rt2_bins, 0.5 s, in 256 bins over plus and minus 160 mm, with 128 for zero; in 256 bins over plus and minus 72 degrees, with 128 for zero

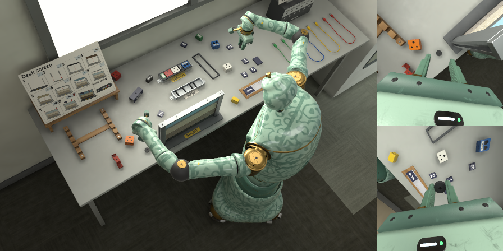R 439 -452 987, 0 -1 -100, 78 -63 1, 26. L 601 287 918, 6 -23 -97, -99 -17 -2, 46. Base. Camera 117 964 2642, 17 -43 -88, -86 -50 8

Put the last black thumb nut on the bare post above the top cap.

0 125 188 195 128 128 141 217 127 131 51 147 134 120 149 128 128 128
